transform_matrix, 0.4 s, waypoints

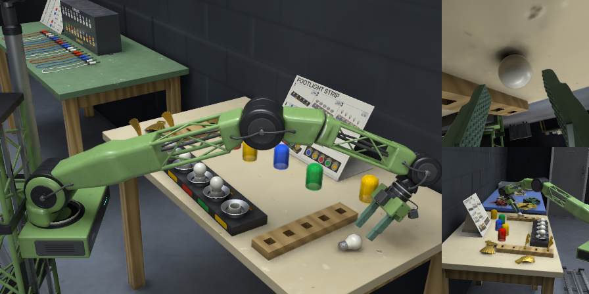R 996 -170 54, -62 -17 -77, 27 -96 0, 58. Base. Camera 580 -1455 959, 0 90 -44, 100 0 0
matrix: 0.739 0.265 -0.619 0.996 0.205 -0.964 -0.168 -0.170 -0.642 -0.003 -0.767 0.054; gripper: 0.058
base: 0.000 0.000 0.000

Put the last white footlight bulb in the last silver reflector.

matrix: 0.737 0.275 -0.617 0.967 0.212 -0.961 -0.175 -0.178 -0.641 -0.002 -0.767 0.017
